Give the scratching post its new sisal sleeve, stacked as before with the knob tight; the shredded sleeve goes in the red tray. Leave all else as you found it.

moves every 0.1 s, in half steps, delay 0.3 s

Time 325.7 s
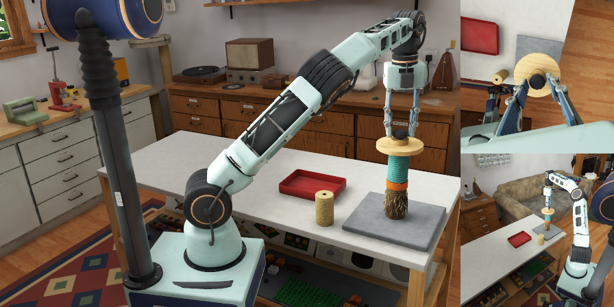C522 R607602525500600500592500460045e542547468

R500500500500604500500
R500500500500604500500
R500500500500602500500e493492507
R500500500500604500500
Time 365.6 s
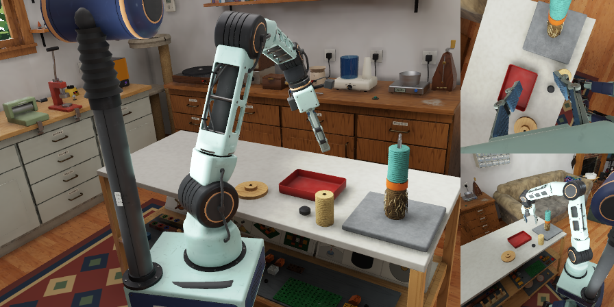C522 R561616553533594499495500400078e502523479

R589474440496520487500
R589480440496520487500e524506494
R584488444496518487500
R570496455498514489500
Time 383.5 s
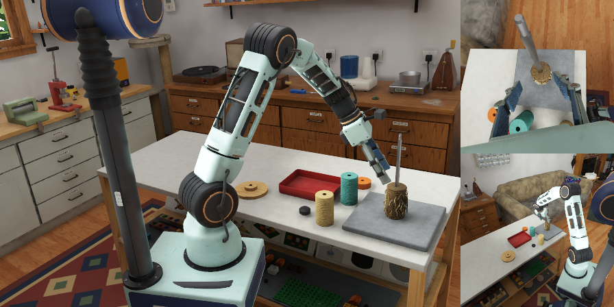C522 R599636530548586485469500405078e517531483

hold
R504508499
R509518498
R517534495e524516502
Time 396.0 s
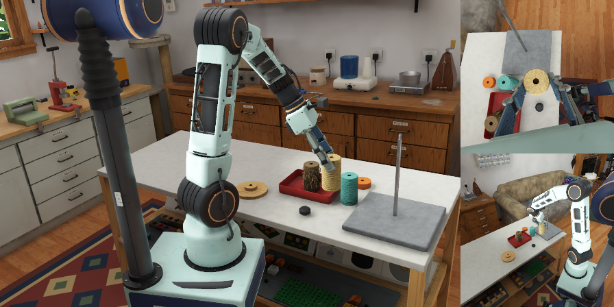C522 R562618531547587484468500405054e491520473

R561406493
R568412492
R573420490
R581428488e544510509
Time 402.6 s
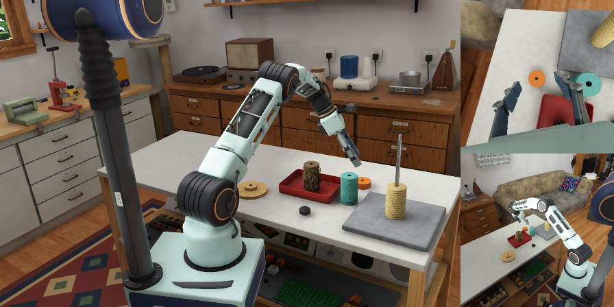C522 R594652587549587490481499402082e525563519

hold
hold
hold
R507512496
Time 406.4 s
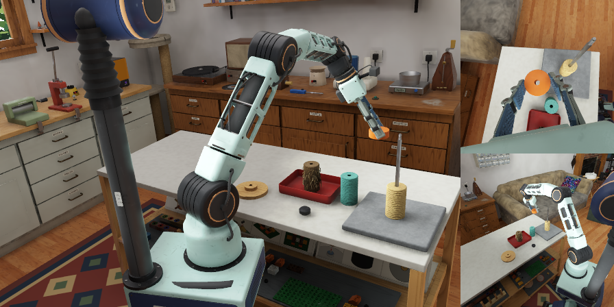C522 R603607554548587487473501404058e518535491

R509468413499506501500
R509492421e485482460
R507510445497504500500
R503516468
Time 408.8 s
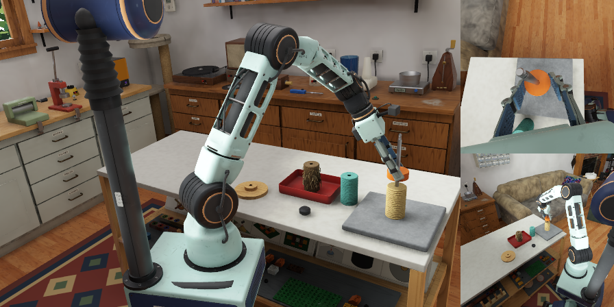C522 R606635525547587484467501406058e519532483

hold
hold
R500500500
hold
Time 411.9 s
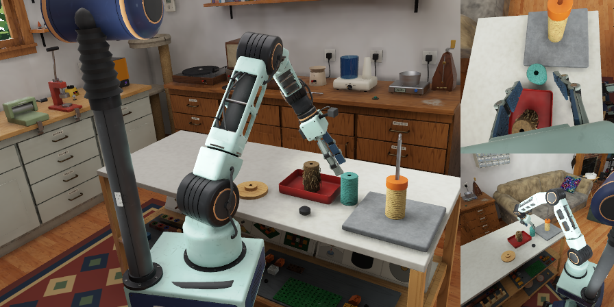C522 R574642562547587484467501405078e513538503

R523542492
R519536494500500500485
R514524495
R509516498
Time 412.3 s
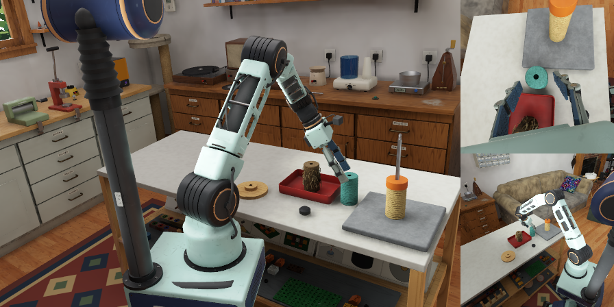C522 R578650561547587484467500405078e515541504

hold
hold
R500500500500500500482
hold
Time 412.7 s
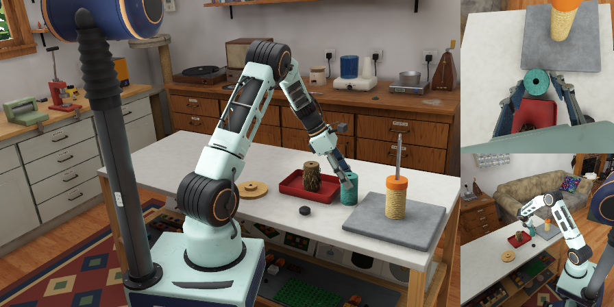C522 R581655560547587484467500406063e518543506

hold
hold
hold
hold
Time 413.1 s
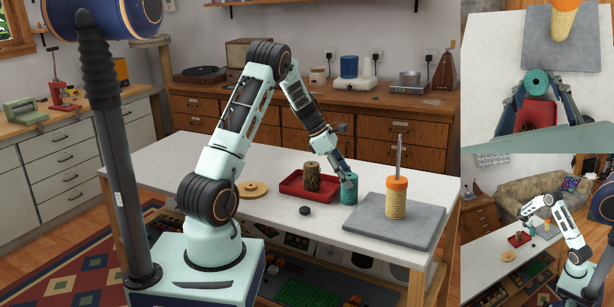C522 R581655560547587484467500406054e518544506

R500486500
R500470500
R501442499
R504418496e489472467
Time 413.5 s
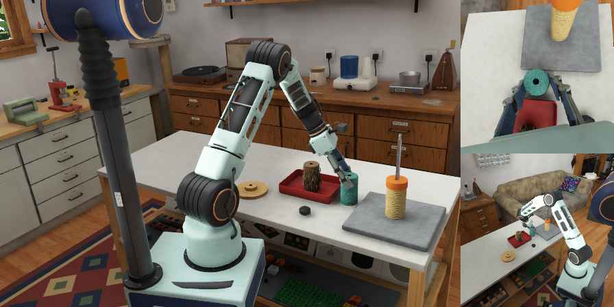C522 R581654560547587484467500406054e518544506

R506402489e488468460
R512398484
R515398481
R518400478
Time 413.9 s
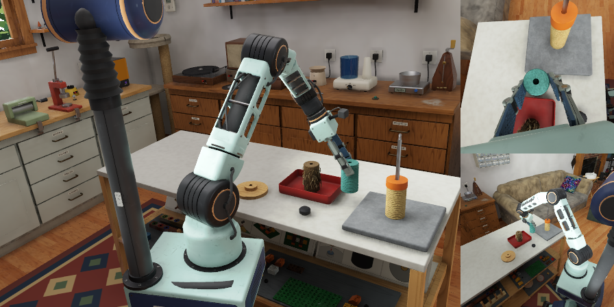C522 R582640560547587484467500405054e516539502

R521400473
R523400468
R526404463
R530406462
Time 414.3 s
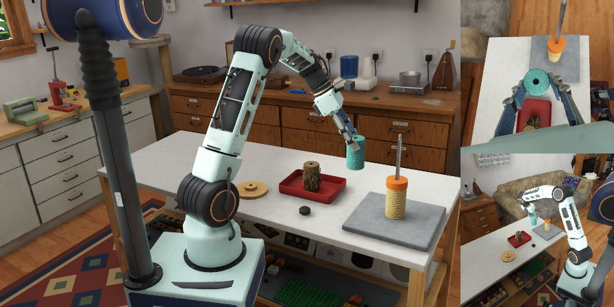C522 R585617555547587484468500405054e511532493

R533412456499500499500
R535414452e501490472
R541418444
R545432440
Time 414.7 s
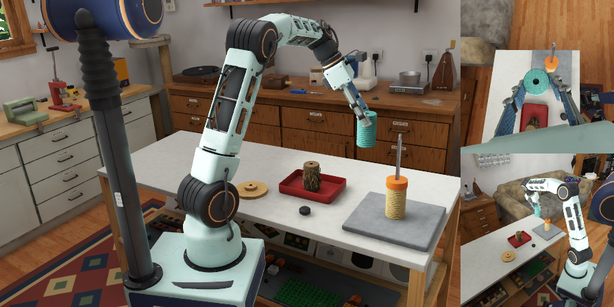C522 R591596547547587484468500405054e508528487

R548458437
R546484438
R535506452
R518514472
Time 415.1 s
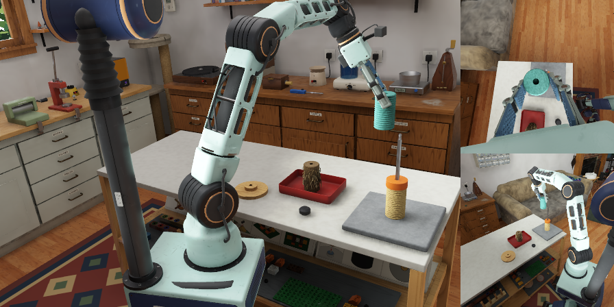C522 R600580534547587484468500405054e508526481

R507510490
hold
hold
hold
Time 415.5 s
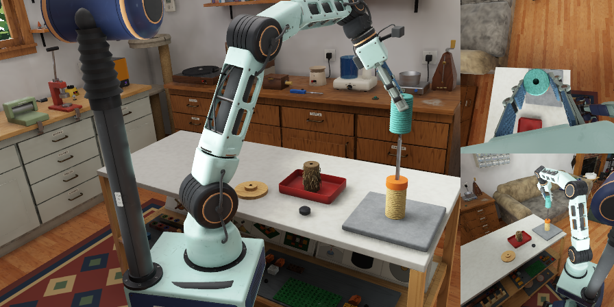C522 R606581525547587484468500405054e509526477

R499506501
R497514500
R499518499
R500520500
R500532500
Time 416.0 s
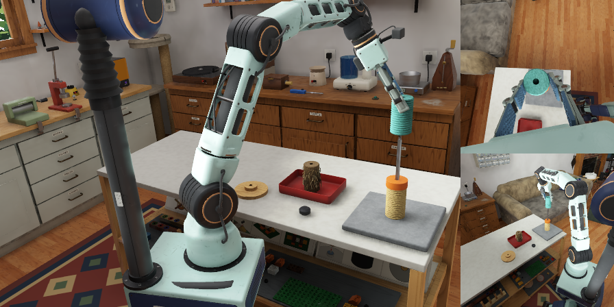C522 R606583525547587484468500405054e509525477

R500550500
R500568500
R500586500
R499592501
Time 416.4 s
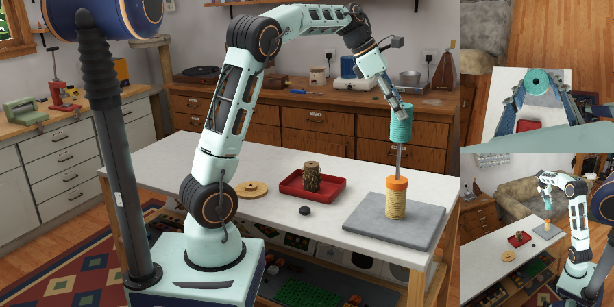C522 R606590525548586484468500405054e509526477

R499590499
R499574499e520510504
R499556501
R499534501
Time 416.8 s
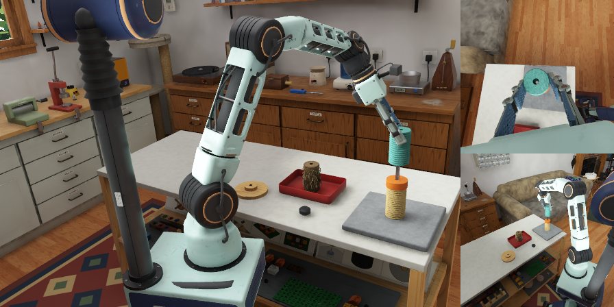C522 R606608525548586484467500405054e510526478

R499518501
hold
hold
hold
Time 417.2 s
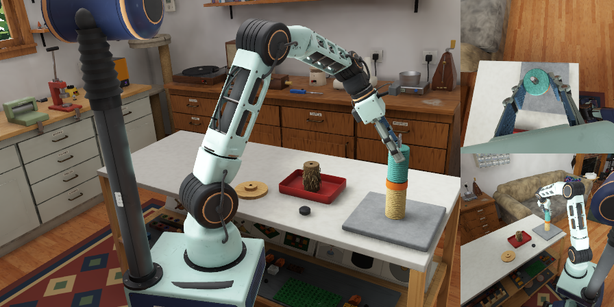C522 R606619526548586484468500405054e513528480

R500500500500500500500
hold
hold
hold
R500500500500500500511
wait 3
R496498501500500500508
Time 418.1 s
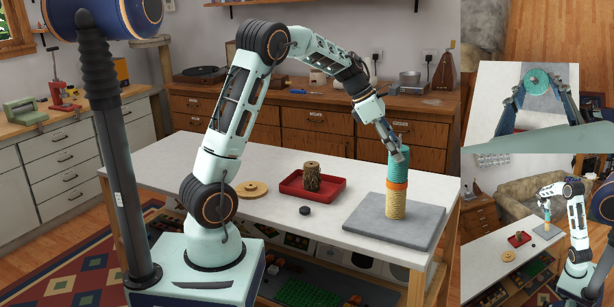C522 R606619526548586484468500405054e513528479

R487492504
R470486511500496503500
R445490526501490507500
R425500539504486510500
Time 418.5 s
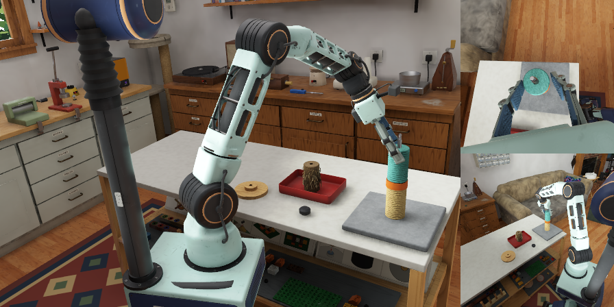C522 R606618526548586484468500405071e513528479

R416514550502484511500
R416526553501482513500
R413536556502480514500
R414538554504480513500
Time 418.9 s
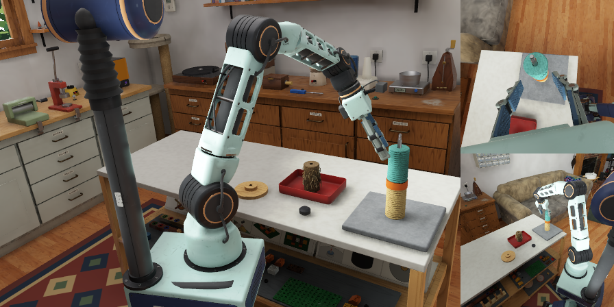C522 R595617531545589488474501403073e508525478

R417538555501482513500
R418542556501482513500e509506513
R417544557502480514500
R421542553499482514497
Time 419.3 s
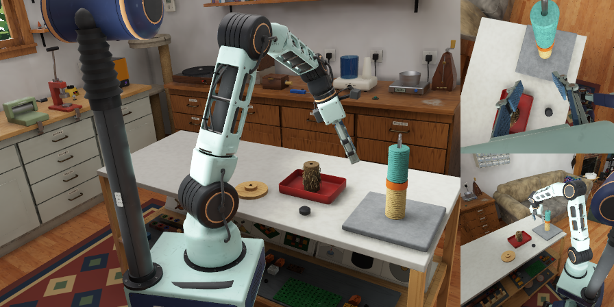C522 R574625544537593497490500401073e504525480

R420544555499482514500
R418546556499480514500
R420544555499480514500
R420542555501482513500
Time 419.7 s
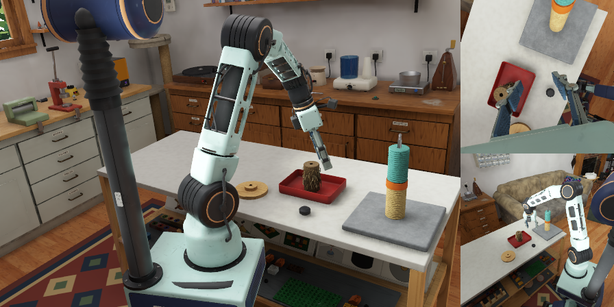C522 R558633555529596500502500400070e506526483

R418542556500482511500
R420542557498482513500e519530545
R420542557498480513500e522536548
R420540555498480513500
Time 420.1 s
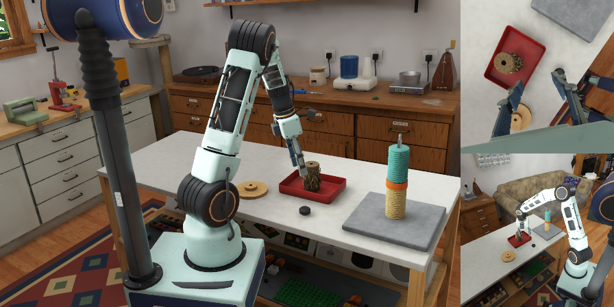C522 R540643567519598503517500401070e508530491

R414538557498482513500
R417534557497482511500
R424528553497482511500
R434522544498486510500
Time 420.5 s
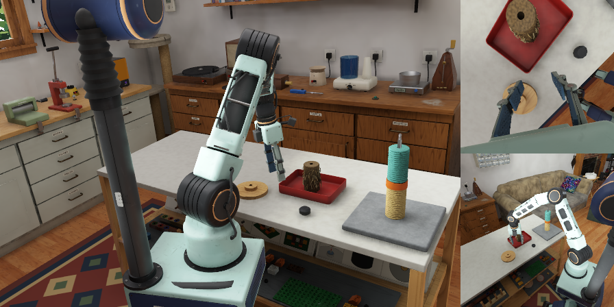C522 R520653581509600503533500405070e512540506

R455514531498490507500
R472508517498494504500e505518517
R488502508
hold
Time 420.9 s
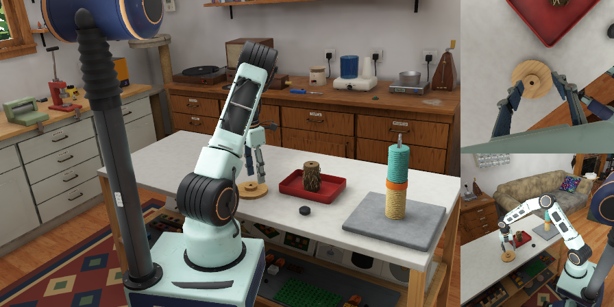C522 R505658591502600501543500410070e511546514

hold
hold
R501510499
R501520499
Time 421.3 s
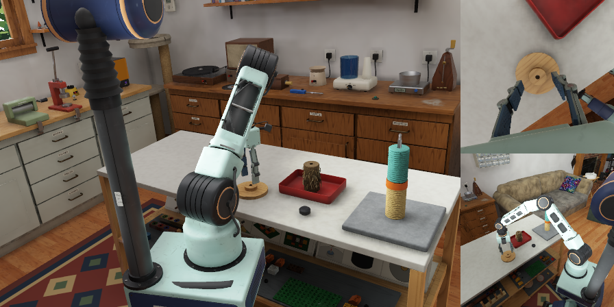C522 R502659594500600500545500411070e511548517

R500530500
R499534501501500501485
R499530499
R501520499
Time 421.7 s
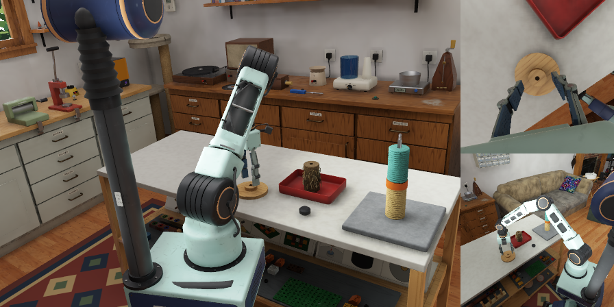C522 R502662594500600500545500411070e512549517

hold
hold
R500500500501500499482
hold
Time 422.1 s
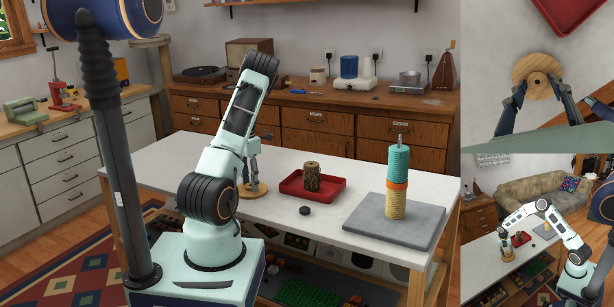C522 R502668594499600500545500411055e512552519

hold
hold
hold
hold
